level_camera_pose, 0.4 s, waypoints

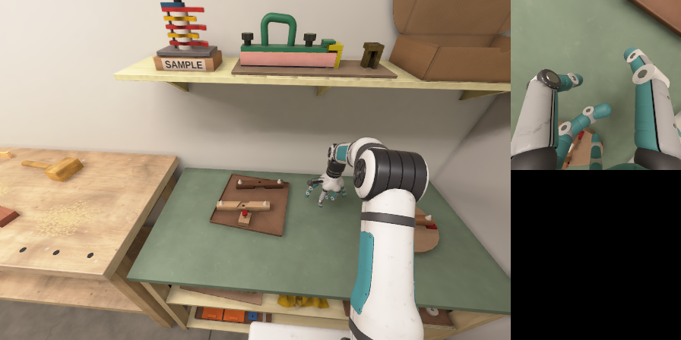R 322 709 626, 0 100 -3, 65 2 76, 158, tips 0 -45 147, 77 -31 149, 74 101 122, -55 75 146, 13 4 123. Base. Camera 830, 0 65 76, 100 0 0
R581677406500600497565502576158t500500500i500500500m500500500r500500500l500500500 B500500500

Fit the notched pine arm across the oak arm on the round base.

R542677410499600498563502577158m500500501r501500500
